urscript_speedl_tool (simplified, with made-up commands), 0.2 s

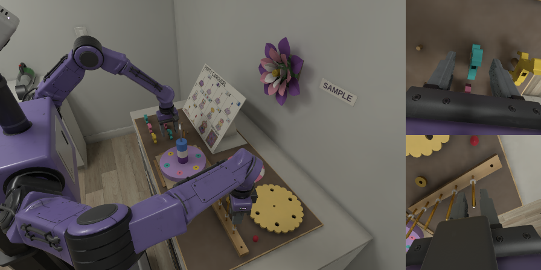R 95 622 386, -1 100 -1, 6 -1 -100, 24. L -171 703 903, 0 100 0, -92 0 -38, 57. Camera 755, 0 63 78, 100 1 0

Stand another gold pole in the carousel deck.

right: speedl(in_tool([0.000, -0.001, 0.004, 0.00, 0.00, 0.00]), a=5)
right: rq_move(191)
left: speedl(in_tool([0.000, 0.000, 0.000, 0.00, 0.00, 0.00]), a=5)
left: rq_move(101)
